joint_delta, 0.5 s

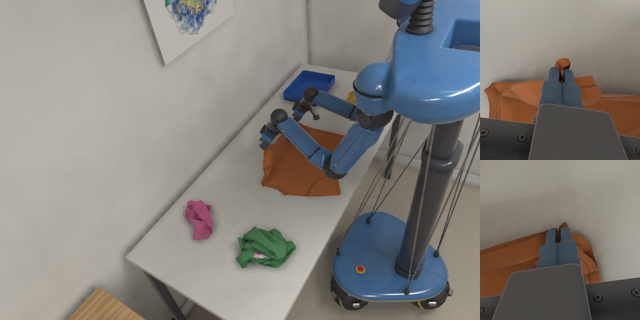R joints -3 11 96 -2 -80 4, 603 -193 859, 46 0 -89, -1 -100 0, 4. L joints -14 17 102 -6 -93 12, 605 110 936, 45 0 -89, -1 -100 0, 5. Torso joints 687. Base. Camera -176 1172 2086, 49 -55 -68, -82 -54 -16

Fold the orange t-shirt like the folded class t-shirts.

R493414565494605505496 L476352592467630529495 B500500500
